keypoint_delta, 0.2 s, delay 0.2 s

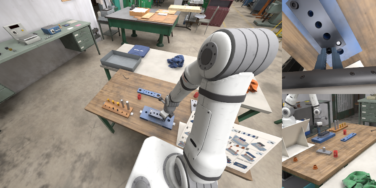R 184 682 308, 0 100 -1, 78 1 62, 12. Base. Camera 767, 0 78 62, 100 0 0

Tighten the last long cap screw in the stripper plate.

R499500501506501528495500476 B500500500
